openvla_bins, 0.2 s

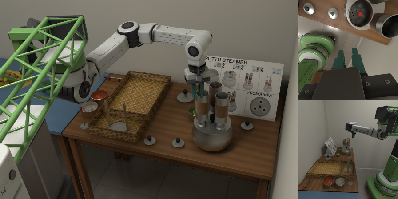R 202 -21 1518, 8 80 59, 98 -16 8, 20. Base. Camera 1249, -8 -81 -59

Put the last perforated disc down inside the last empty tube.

96 128 147 128 128 128 84 128 128 128
